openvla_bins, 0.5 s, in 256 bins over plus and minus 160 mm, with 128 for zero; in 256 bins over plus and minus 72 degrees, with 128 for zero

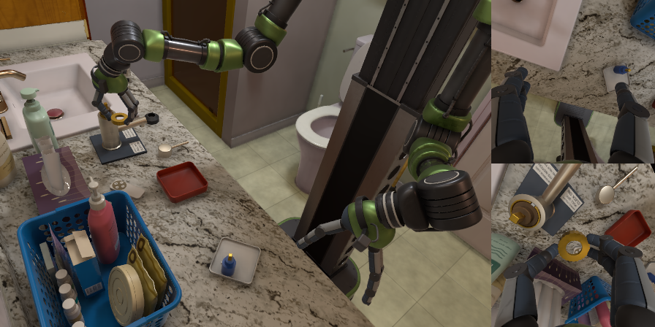R -358 -131 986, -3 75 66, 99 11 -8, 37, tips 0 -28 144, 12 27 146, -12 26 146. L 169 196 656, -39 80 45, -77 -56 33, 126, tips 0 75 145, 12 -74 147, -12 -74 147. Base. Camera 776, 13 -73 -67

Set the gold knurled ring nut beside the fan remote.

141 205 166 126 140 138 46 128 128 128 128 128 128 128 128 128 128 128 128 128 128 128 255 128 128 128 128 128 128 128 128 128 128 128 128
